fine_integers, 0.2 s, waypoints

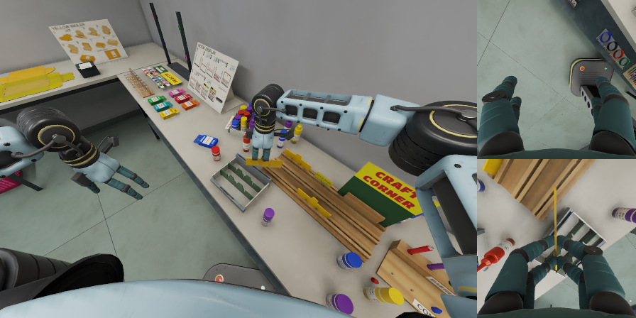R 501 -8 151, 0 0 -100, -100 -4 0, 0, tips 19 -8 131, 19 6 131, -19 5 130, -19 -5 130. L 299 388 181, 0 0 -100, 0 -100 0, 112, tips 19 66 131, 19 -66 131, -19 -66 131, -19 66 131. Base. Camera 128 13 597, 62 9 -78, 15 -99 0
50078,-836,15130,22668,-21684,23,0,1858,-773,13061,1857,585,13111,-1857,549,13035,-1857,-525,13016,29880,38841,18064,31404,-2,-34,11170,1856,6609,13105,1857,-6613,13102,-1857,-6612,13102,-1857,6612,13102,0,0,0

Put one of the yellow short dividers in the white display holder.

49158,2587,15112,25097,-18888,-90,0,1858,472,12484,1857,-1388,12003,-1857,-1130,12123,-1857,1047,12127,29876,38822,18062,31407,1,-24,11170,1856,6611,13104,1857,-6612,13102,-1857,-6611,13102,-1857,6613,13101,9,8,3
